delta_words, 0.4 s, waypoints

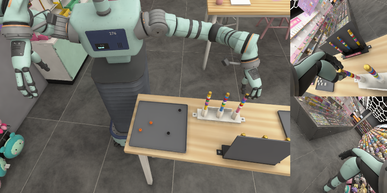R -323 342 348, 0 100 0, -3 0 -100, 81, tips 13 -10 103, 18 89 104, 3 90 105. L 355 602 462, 0 100 1, -41 -1 91, 13, tips 14 -27 104, 19 -49 104, 4 -56 105. Base. Camera 1592, -7 78 62, 100 9 0

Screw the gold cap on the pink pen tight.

R away 1 tipaway 0 L left 2 near 2 ccw 48 open 1t499499500i500498500m501503500 B500500500
